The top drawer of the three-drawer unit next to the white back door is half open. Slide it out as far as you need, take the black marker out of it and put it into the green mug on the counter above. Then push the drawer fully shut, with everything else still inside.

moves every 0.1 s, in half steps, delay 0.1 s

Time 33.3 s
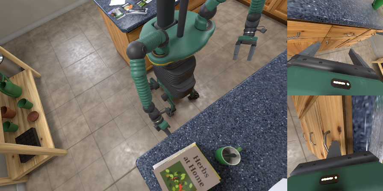C563 R512728285545573449549432445000e474615366 L644707410485567428406468491110e626589468

R504496495
R504496495
R504496495
R504496493
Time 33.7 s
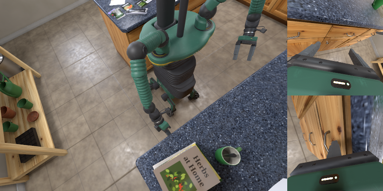C563 R512728284545573449549432445000e474616365 L644707410485567428406468491110e626589468

R499496502
hold
hold
hold
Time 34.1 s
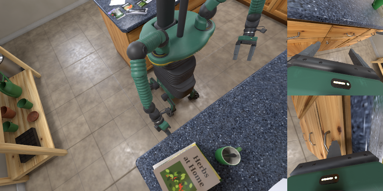C563 R512728284545573449549432445000e474615366 L644707410484567428406468491110e626589468

hold
hold
R490492516
R481486531500500500516
